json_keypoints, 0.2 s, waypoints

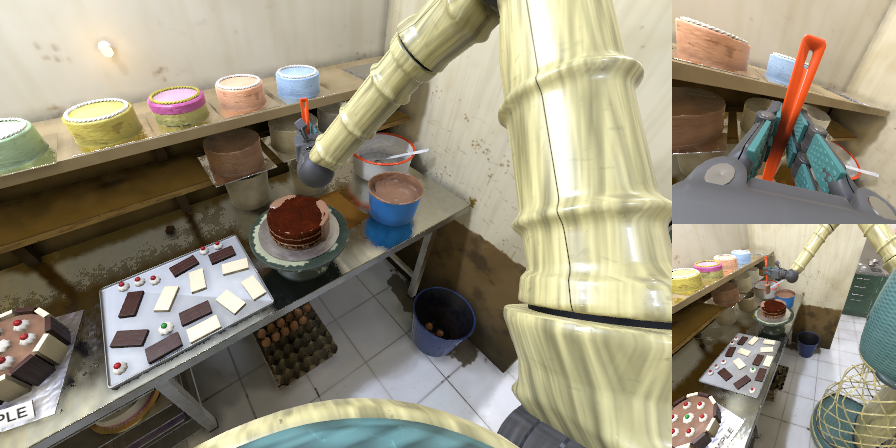R 922 -207 1253, 99 -16 -5, -16 -99 1, 17. Base. Camera 128 -27 1641, 69 -24 -69, -32 -95 0
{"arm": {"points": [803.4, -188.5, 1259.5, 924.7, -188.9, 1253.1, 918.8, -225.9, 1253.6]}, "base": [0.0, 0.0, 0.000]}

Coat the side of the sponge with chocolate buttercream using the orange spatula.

{"arm": {"points": [809.4, -240.4, 1256.6, 928.8, -251.5, 1245.7, 925.3, -271.4, 1246.1]}}
